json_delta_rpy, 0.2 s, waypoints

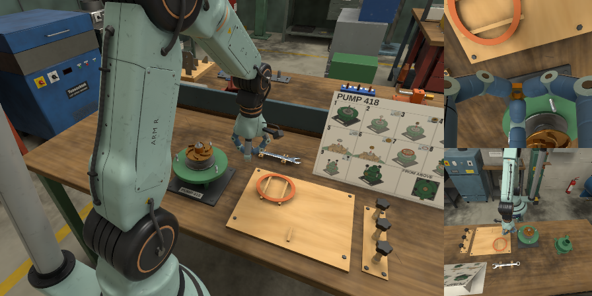R 385 -63 150, 1 -1 -100, -70 71 -1, 13, tips 0 -16 131, 12 7 132, -12 7 132. Base. Camera -199 -261 653, 71 35 -61, 43 -90 -2

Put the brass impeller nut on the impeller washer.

{"arm": {"position": {"x": -4.7, "y": 62.7, "z": 20.0}, "rotation": {"roll": 0.4, "pitch": 0.2, "yaw": 17.5}, "grip": 0.00, "thumb": {"thumb_x": 0.0, "thumb_y": 2.4, "thumb_z": -1.6}, "index": {"index_x": -4.5, "index_y": -2.3, "index_z": -2.7}, "middle": {"middle_x": 4.4, "middle_y": -2.3, "middle_z": -2.7}}}
